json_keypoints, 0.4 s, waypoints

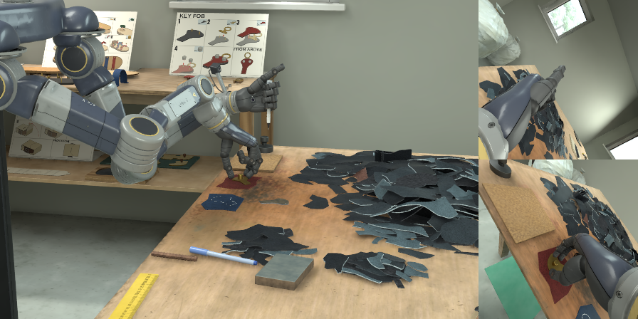R 487 201 20, 0 0 -100, 87 50 0, 27, tips 15 26 124, 24 67 125, 6 68 125, -10 40 66, -21 39 59. L 549 374 205, 58 -77 27, -79 -62 -7, 0, tips 67 -94 80, 23 -47 59, 5 -44 52, -12 -42 46, -29 -43 48. Base. Camera 851 -1585 532, -19 95 -25, 98 20 0
{"right": {"points": [487.3, 201.4, 140.2, 467.2, 189.7, 20.2, 507.5, 213.0, 20.2], "thumb": [15.4, 25.9, 124.3], "index": [23.6, 67.1, 125.3], "middle": [5.9, 67.8, 125.5], "ring": [-9.8, 40.2, 65.7], "little": [-21.5, 38.8, 59.1]}, "left": {"points": [480.1, 466.1, 172.6, 541.6, 367.8, 204.8, 557.3, 380.1, 206.2], "thumb": [66.7, -94.3, 79.9], "index": [22.6, -47.1, 58.8], "middle": [5.0, -44.0, 52.3], "ring": [-12.3, -42.0, 46.4], "little": [-29.1, -43.2, 47.9]}, "base": [0.0, 0.0, 0.000]}

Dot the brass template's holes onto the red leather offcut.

{"right": {"points": [502.7, 176.4, 209.9, 482.8, 164.8, 89.9, 522.9, 188.0, 90.0], "thumb": [15.4, 25.4, 124.4], "index": [23.5, 67.2, 125.2], "middle": [5.9, 68.1, 125.6], "ring": [-9.8, 40.4, 66.0], "little": [-21.3, 39.1, 59.8]}, "left": {"points": [480.1, 466.1, 172.7, 541.7, 367.7, 204.9, 557.4, 380.0, 206.3], "thumb": [64.4, -95.2, 79.8], "index": [22.7, -48.1, 56.7], "middle": [5.0, -46.0, 51.6], "ring": [-12.4, -44.0, 45.6], "little": [-29.2, -44.3, 48.2]}, "base": [-0.1, 0.2, 0.000]}
